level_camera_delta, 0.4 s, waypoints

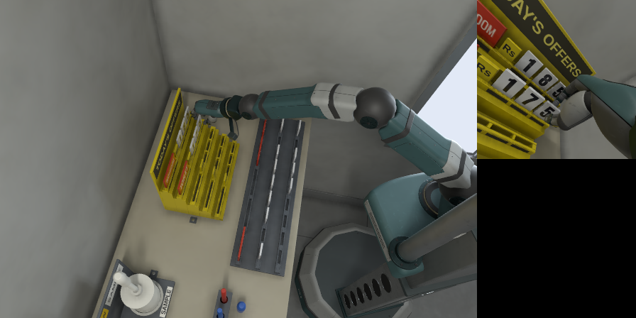R -99 1078 716, -26 95 18, -90 -31 32, 10, tips 15 29 124, 15 65 126, 7 43 69. Base. Camera 1245, 2 88 47, 100 -3 0

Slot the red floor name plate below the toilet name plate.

R551496517500500500499t500500500i500500500m500501504 B500500501
